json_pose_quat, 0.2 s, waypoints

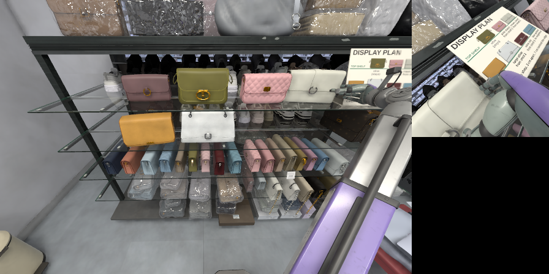R 658 -448 1191, 86 48 -18, 49 -87 0, 80, tips 15 -1 122, 21 94 121, 4 94 123, -12 95 120, -28 95 102. Base. Head -2 33. Camera 44 167 1347, 84 -3 -55, -3 -100 0
{"arm": {"position": [0.658, -0.448, 1.191], "rotation": [0.162, -0.742, -0.193, -0.621], "gripper": 0.080, "thumb": [0.015, -0.001, 0.122], "index": [0.021, 0.094, 0.121], "middle": [0.004, 0.094, 0.123], "ring": [-0.012, 0.095, 0.120], "little": [-0.028, 0.095, 0.102]}, "base": [0.000, 0.000, 0.000], "head": [-0.031, 0.580]}

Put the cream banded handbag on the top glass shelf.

{"arm": {"position": [0.648, -0.445, 1.195], "rotation": [0.152, -0.750, -0.205, -0.610], "index": [0.021, 0.095, 0.122], "middle": [0.004, 0.095, 0.123]}, "head": [-0.032, 0.580]}
